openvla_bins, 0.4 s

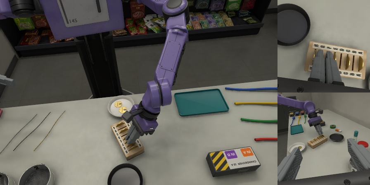R -434 2 619, 96 27 -6, -23 65 -72, 94. L -28 161 694, -42 76 50, -46 -65 60, 6. Camera 692, -5 -66 -75

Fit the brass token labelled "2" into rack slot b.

128 128 128 128 128 128 255 128 131 130 128 128 128 21
